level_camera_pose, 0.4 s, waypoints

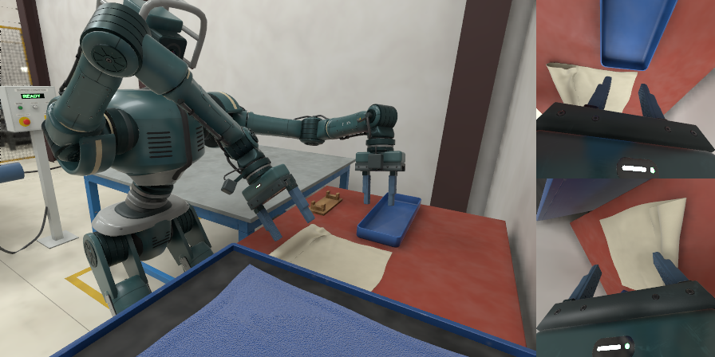R 54 288 601, 53 76 -38, -62 65 44, 91. L 282 277 734, -1 96 -30, 81 -16 -56, 48. Base. Camera 1248, 0 29 96, 100 -2 0
R513572400553576462438565544091 L571569434499596470581484444048 B500500500

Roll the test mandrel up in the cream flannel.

R515569406570552451458585531110 L579567432499593463581479445048
